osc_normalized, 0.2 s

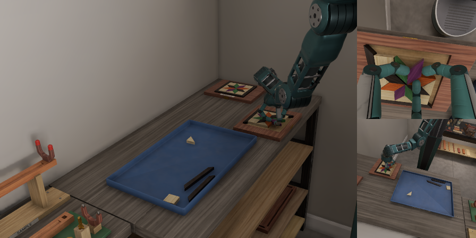R 367 -377 24, 0 -4 -100, 38 92 -4, 29, tips 0 -25 136, 19 11 136, -19 11 136. Base. Camera -191 1090 791, 53 -73 -43, -82 -57 -5

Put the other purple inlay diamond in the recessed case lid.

[0.018, -0.016, -0.008, 0.000, 0.000, 0.000, 0.66, 0.000, 0.000, 0.000, 0.000, 0.000, 0.000, 0.000, 0.000, 0.000, 0.000, 0.000, 0.000]
